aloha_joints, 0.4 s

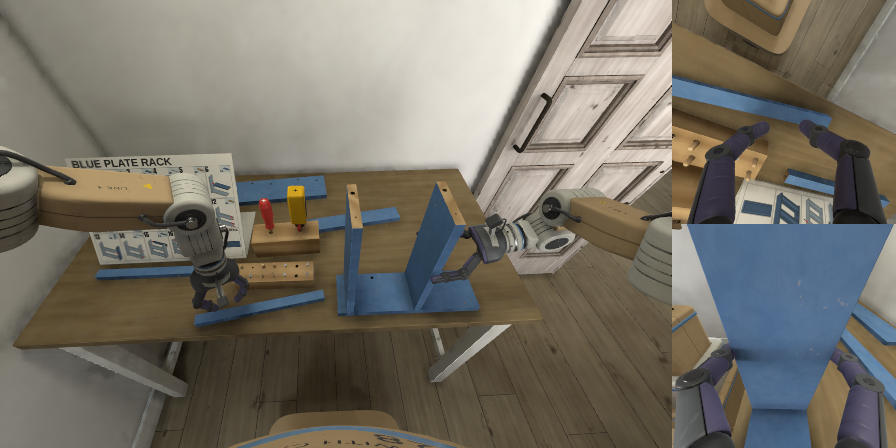R joints 65 35 -91 36 -60 73 94, 435 -223 180, -1 95 -30, 100 1 1, 103, tips 0 -62 146, 0 58 146. L joints 87 19 -122 83 -63 1 94, 388 244 77, -5 9 -99, -49 87 10, 34, tips 0 26 145, 0 -25 147. Torso joints 607. Base. Camera 92 -3 674, 66 -2 -75, -4 -100 0
[1.519, 0.334, -2.125, 1.444, -1.099, 0.022, 1.641, 0.27, 0.000, 0.026, 0.145, 0.000, -0.025, 0.147, 1.130, 0.606, -1.589, 0.630, -1.043, 1.267, 1.635, 0.81, 0.000, -0.062, 0.146, 0.000, 0.058, 0.146, 0.607, 0.000, 0.000, 0.000]

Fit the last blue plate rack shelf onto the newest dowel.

[1.521, 0.332, -2.125, 1.439, -1.100, 0.027, 1.638, 0.27, 0.000, 0.026, 0.145, 0.000, -0.025, 0.147, 1.118, 0.587, -1.613, 0.603, -1.013, 1.269, 1.649, 0.69, 0.000, -0.015, 0.141, 0.000, -0.009, 0.129, 0.606, 0.000, 0.000, 0.000]
